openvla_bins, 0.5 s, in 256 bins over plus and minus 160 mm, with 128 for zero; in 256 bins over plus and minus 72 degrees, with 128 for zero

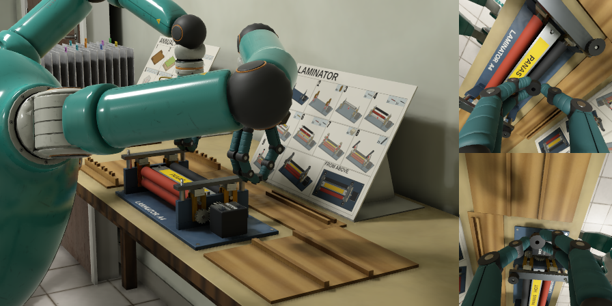R 50 37 1391, 0 97 22, -78 14 -61, 15, tips 0 -16 145, 12 14 146, -12 16 146. L -83 -22 1631, 0 97 23, 41 -21 89, 14, tips 0 16 145, 12 -14 146, -12 -16 146. Base. Camera 1308, 0 -97 -24

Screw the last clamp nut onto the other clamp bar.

41 112 161 128 85 119 0 128 127 128 128 127 128 128 127 128 54 114 154 128 85 118 1 128 130 129 128 126 129 128 126 129 128 128 128
